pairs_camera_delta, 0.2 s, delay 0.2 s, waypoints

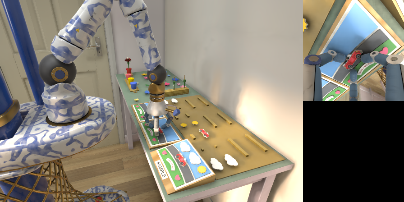R 26 127 798, 2 90 44, -91 20 -37, 39, tips 0 -29 133, 23 14 133, -23 14 133. Base. Camera 470, -3 -90 -44

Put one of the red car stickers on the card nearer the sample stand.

position x=+0 y=+0 z=+0 rotation rx=+0.0 ry=+0.4 rz=+0.1 grip=-21 thumb thumb_x=+0 thumb_y=+5 thumb_z=-2 index index_x=-3 index_y=-3 index_z=-2 middle middle_x=+5 middle_y=-3 middle_z=-3 | base forward=+0 left=+0 turn_left=+0.0
